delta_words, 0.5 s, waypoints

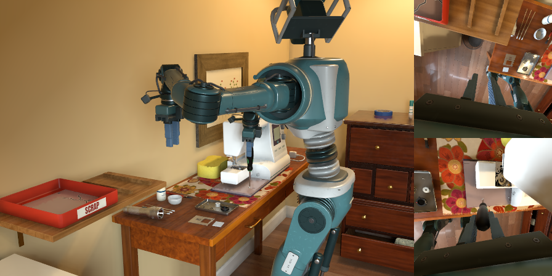R 173 429 1708, 1 96 27, 28 -26 92, 25. L -112 287 1286, 0 100 1, 48 0 88, 24. Base. Camera 1382, 0 21 98, 100 2 0

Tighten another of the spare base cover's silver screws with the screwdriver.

R right 2 down 2 away 2 tipaway 1 cw 61 tipleft 17 close 25 L right 0 open 1 B500500500
